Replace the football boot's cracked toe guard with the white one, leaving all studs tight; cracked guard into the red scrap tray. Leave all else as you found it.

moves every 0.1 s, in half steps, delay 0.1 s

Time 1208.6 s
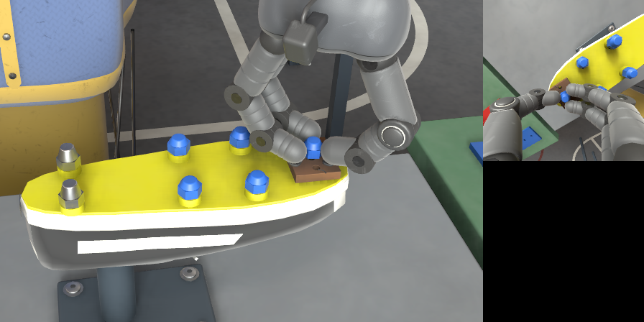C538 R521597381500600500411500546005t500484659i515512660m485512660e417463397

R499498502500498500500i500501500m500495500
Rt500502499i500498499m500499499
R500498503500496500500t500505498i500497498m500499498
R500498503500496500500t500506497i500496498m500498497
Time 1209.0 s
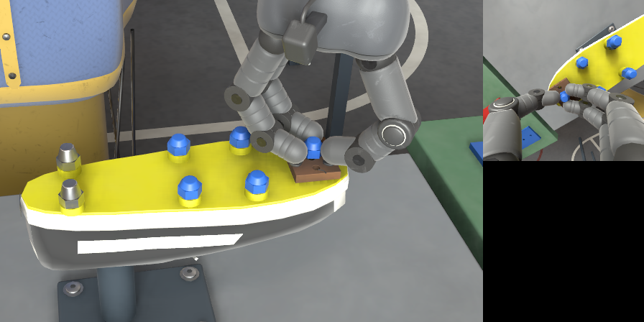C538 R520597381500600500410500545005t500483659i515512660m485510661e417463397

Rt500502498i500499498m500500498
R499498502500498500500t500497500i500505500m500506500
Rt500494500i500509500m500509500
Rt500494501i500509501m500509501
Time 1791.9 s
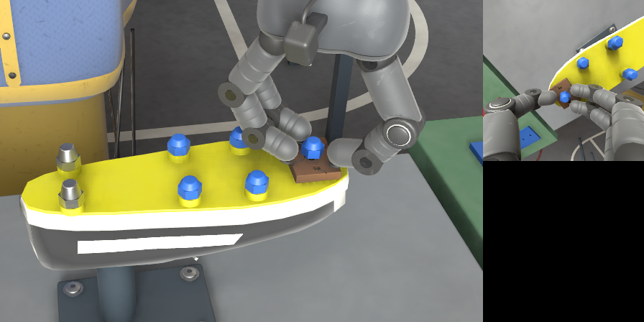C538 R520597381500600499411500545017t500480658i515519660m485520660e417464396

Rt500503500i500495500m500495500
Rt500503500i500495500m500495500
Rt500503500i500495500m500495500
Rt500501500i500495500m500495500
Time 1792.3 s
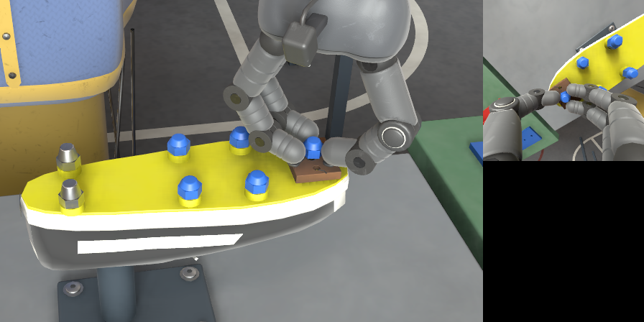C538 R521597381500600500411500546007t500484659i515513660m485514660e417464396

Rt500498500i500500499m500495500
R500498503500498500500i500501500m500495500
R500498503500496500500t500501499i500499499m500500499
R502498501500496500500t500504498i500497499m500499498
R500498500500496500500i500496499m500498498
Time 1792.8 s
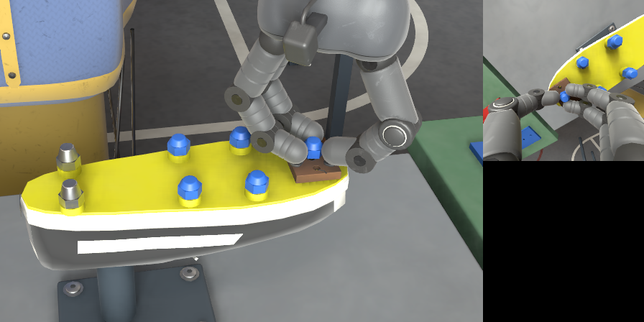C538 R520597381500600500410500544006t500483659i515512660m485510661e417464396

Rt500501499i500499499m500501499
Rt500497500i500505500m500506500
Rt500494500i500509500m500509500
Ri500509500m500509500
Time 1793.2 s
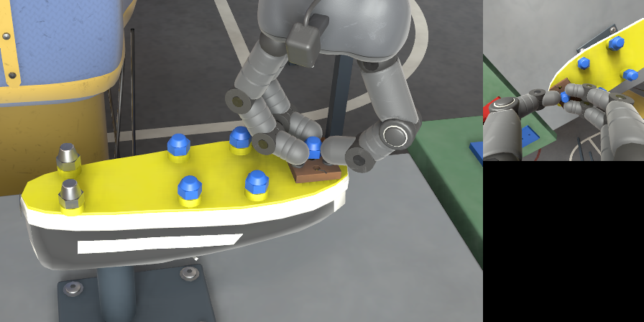C538 R521597381500600500410500543009t500483658i515514660m485514660e417464396

hold
Ri500502500m500502500
hold
R500498503
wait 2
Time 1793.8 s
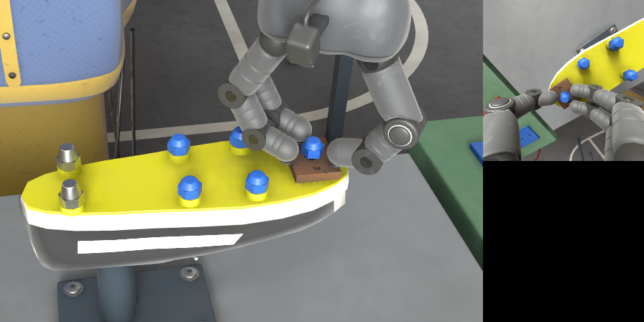C538 R521597381500600500410500543020t500478658i515521660m485521660e417464396

R500498503500502500500
R500498503500504500500t500505500i500496500m500496500
R500498503500504500500i500495500
Ri500495500m500495500
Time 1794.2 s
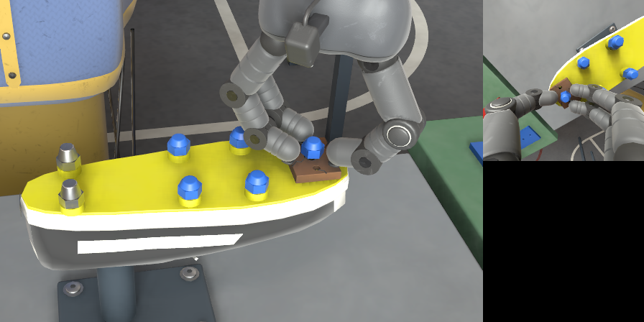C538 R521597381500600500410500545016t500481658i515519660m485519660e417464396

Rt500503500i500495500m500495500
Ri500495500m500496500
Rt500503500i500495500m500495500
Rt500503500i500501500m500495500
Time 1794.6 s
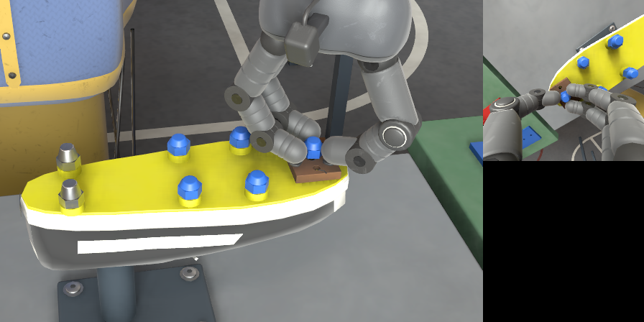C538 R521597381500600500411500545007t500484658i515513660m485514660e417464396

Rt500498500m500495500
Ri500501500m500495500
R499498502500498500500t500501499i500498499m500500499
R499498502500496500500t500504499i500496499m500499499
R499498502500496500500t500505498m500498498
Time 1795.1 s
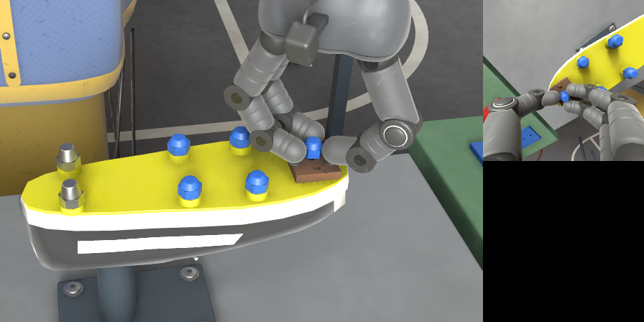C538 R521597381500600500410500544006t500484658i515513660m485511660e417464396

Rt500501499i500500499m500501499
Rt500496500i500505500m500506500
Rt500493500i500508500m500509500
Rt500494501i500507501m500509501
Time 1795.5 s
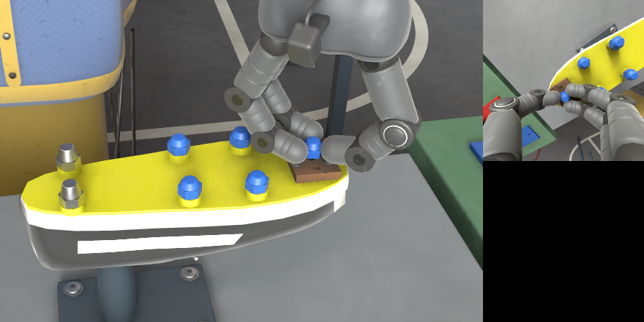C538 R521597381500600500410500543007t500484658i515514660m485512660e417464396

R500498503m500506500
Ri500502500m500502500
hold
hold
hold
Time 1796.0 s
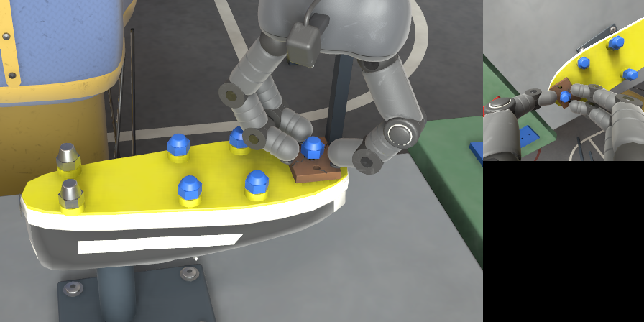C538 R521597381500600500410500543021t500478659i515521660m485520660e417464396

R499498502498502499500
R500498500498504499500t500505500i500496500m500496500
R500498500500504500500t500506500i500495500m500495500
Ri500495500m500495500
R500498503500502500500t500504500i500495500m500495500
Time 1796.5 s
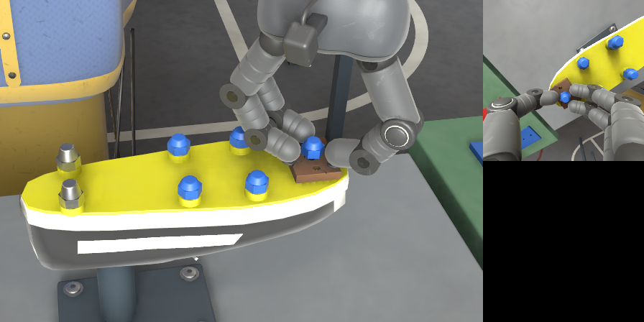C538 R521597380500600500411500545012t500482659i515517660m485517660e417464396

Rt500503500i500495500m500495500
Rt500503500i500495500m500495500
Rt500499500i500495500m500495500
Ri500501500m500494500
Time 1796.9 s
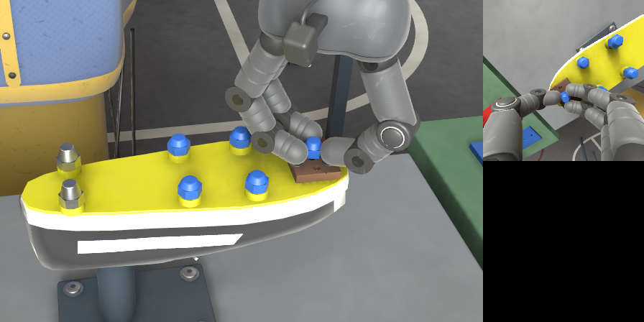C538 R521597381500600500411500546005t500484659i515512661m485512661e416464396

R500498503500498500500t500501499i500499499m500499499
R502498501500496500500t500504498i500498498m500499498
R502498501500496500500t500506497i500496498m500498497
R499498502500496500500t500503499i500498499m500498499
R499498502t500499500i500499500m500499500
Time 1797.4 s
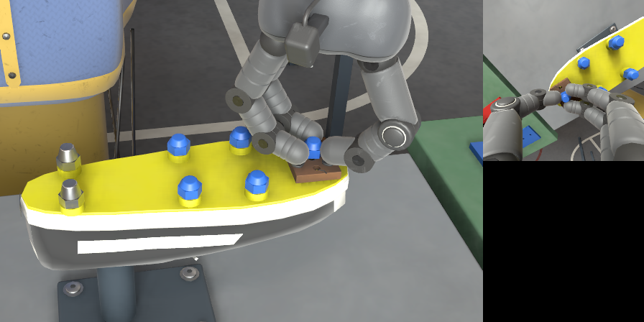C538 R521597381500600500410500543004t500486658i515512660m485512660e416464396

Rt500498501i500501501m500500501
Rt500496500i500503500m500502500
Rt500496500i500504500m500504500
Rt500495500i500505500m500505500
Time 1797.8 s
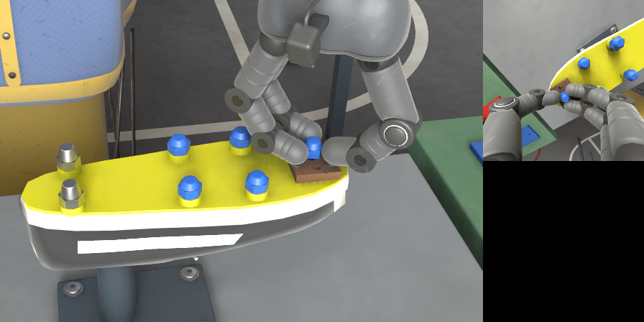C538 R521597381500600500410500543010t500482659i515514660m485513661e416464396

Rt500496500i500507500m500509500
Ri500505500m500509500
Rm500506500
Rm500501500
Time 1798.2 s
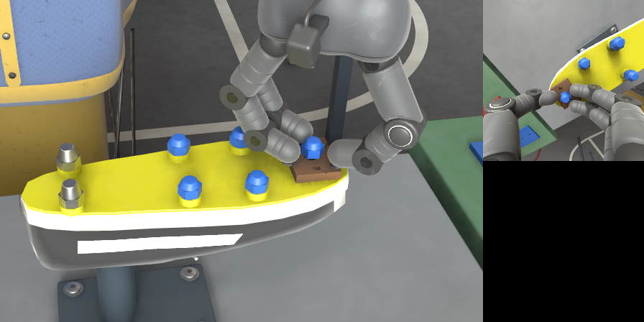C538 R521597380500600500410500543021t500478659i515520660m485522661e416464396

hold
Rm500498500
R499498504500504500500
R499498504500506500500t500505500i500495500m500495500
Rm500494500
R499498502500502500500t500505500i500494500
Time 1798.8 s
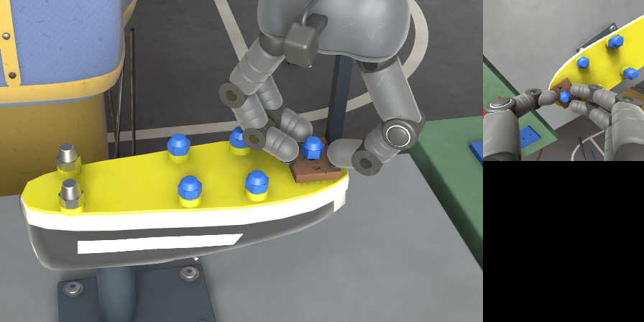C538 R521597381500600500411500545016t500480659i515519661m485519661e416464395

Rt500503500i500494500m500494500
Rt500503500i500494500m500494500
Rt500498500i500494500m500494500
Ri500499499m500494499
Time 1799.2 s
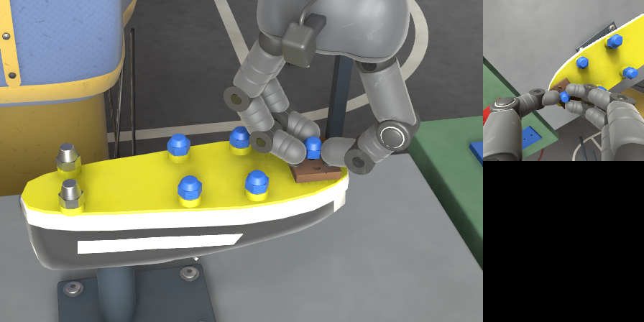C538 R521597381500600500411500546007t500484659i515513661m485513661e416464395

Rt500501499i500499499m500499499
R502498501499498502500t500504498i500498498m500498498
R502498501499496502500t500506498i500497498m500498498
R502498501500496500500t500504498
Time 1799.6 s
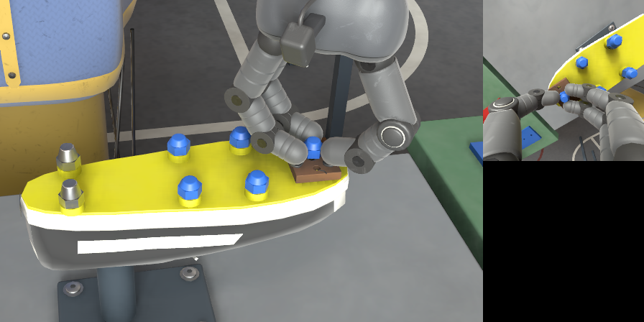C538 R520597381500600500411500545005t500483659i515511660m485511660e417464396

R500498503500496500500t500502499i500497499
Rt500500499i500499500m500499500
Rt500498500i500501500m500501500
Rt500497500i500503500m500503500
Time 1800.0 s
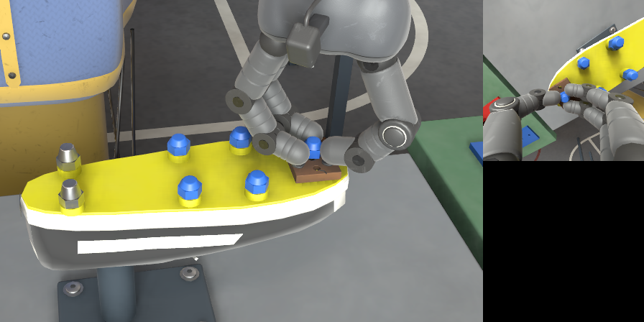C538 R521597381500600500410500543005t500484658i515511660m485511660e417464396

Rt500496500i500504500m500504500
Rt500495500i500505500m500505500
Ri500509500m500509500
Rt500498500i500506500m500507500
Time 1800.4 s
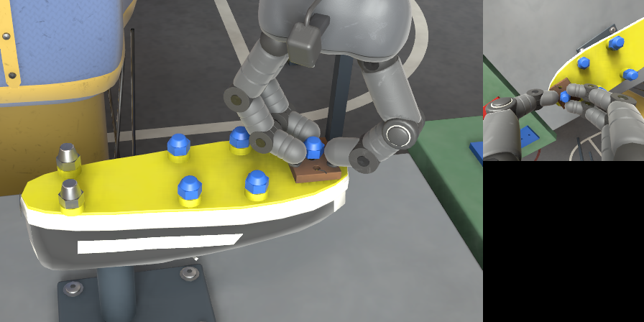C538 R521597381500600500410500543014t500479658i515516660m485515660e417464396

Rm500504500
hold
hold
R499496502498502499500
R500496500498506499500t500506500i500496500m500495500
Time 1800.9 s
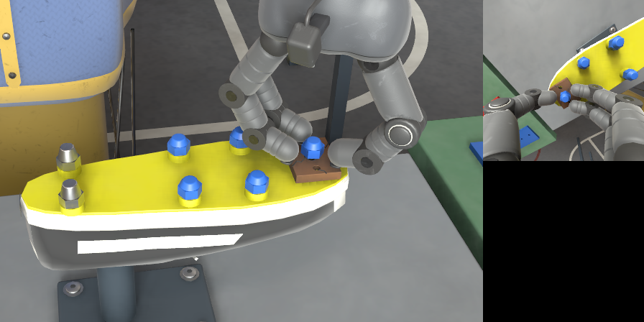C538 R521597381500600500410500543021t500478658i515521660m485521660e417464396

Ri500495500
R499498502t500505500i500495500m500495500
R499498502t500504500i500495500m500495500
Ri500495500m500495500
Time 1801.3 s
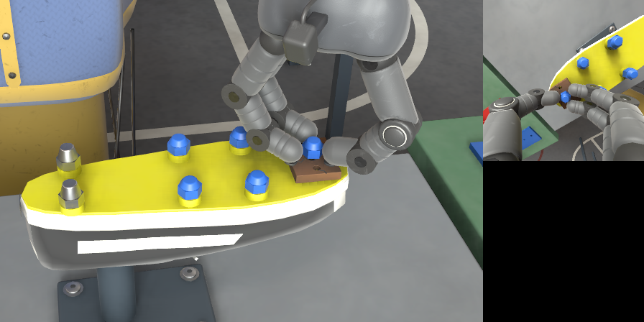C538 R521597381500600499411500545011t500483658i515516660m485516660e417464396

Rt500498500i500495500m500495500
Ri500495500m500494500
Ri500495500m500494499
Rt500502499i500499499m500499498
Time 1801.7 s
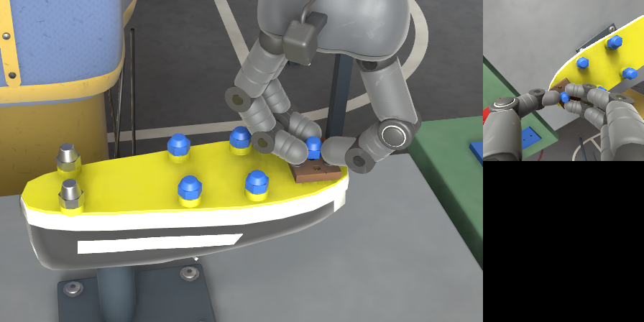C538 R520597381500600499411500545006t500482659i515511661m485511661e416464396

R502498501500498500500t500504498i500499498m500498497
R502498501500496500500t500506497i500498497m500497497
R502498501500496500500t500504499i500498499
Rt500500501i500499500m500499500
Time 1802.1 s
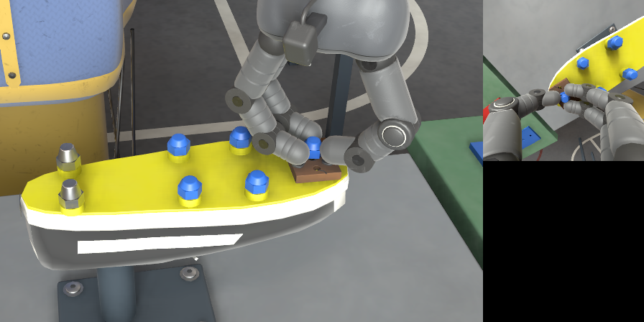C538 R520597381500600499410500543004t500485657i515510659m485511660e417464396

R499496502500498500500t500497501i500501501m500501501
Rt500496500i500502500m500502500
Rt500495500i500504500m500503500
Rt500495500i500505500m500505500
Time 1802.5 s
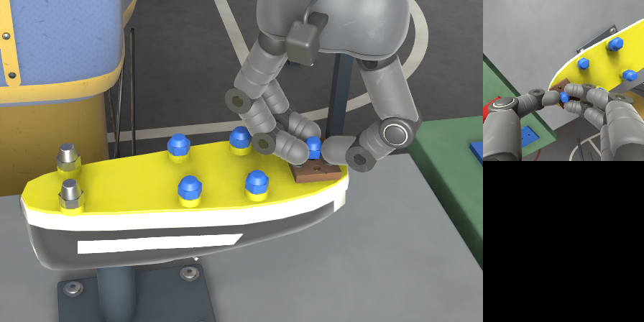C538 R520597381500600499409500542007t500482658i515511660m485512661e416463396

Rt500496500i500509500m500509499
Rt500499500i500507500m500509499
Rm500505500
R500498503m500501500
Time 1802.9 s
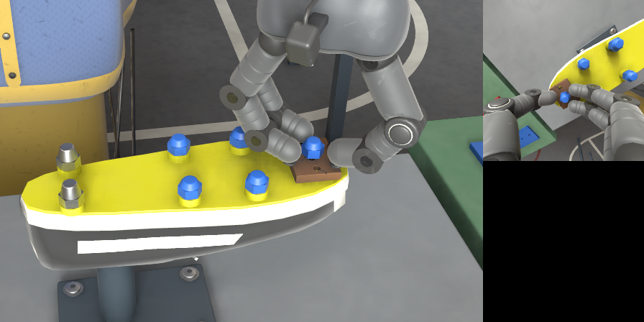C538 R520597380500600499409500542021t500478658i515520660m485521660e416464396

Rm500499500
hold
R500498503500504500500m500499500
R500498503500506500500t500504500i500496500m500496500e503504500
R500498503500506500500t500505500i500495500m500495500e503502500
